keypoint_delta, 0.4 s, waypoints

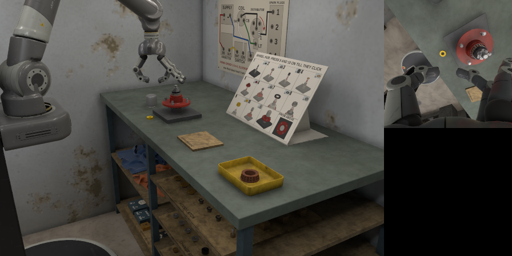R -165 322 1445, 0 100 0, 100 0 -7, 35, tips 0 -30 158, 30 122 159, 0 28 161, -30 122 159. Base. Camera 484, 0 35 94, 100 1 0

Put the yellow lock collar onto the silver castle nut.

R485542496516501465484501536t500499500i500503497m500500500r500503497 B500500500
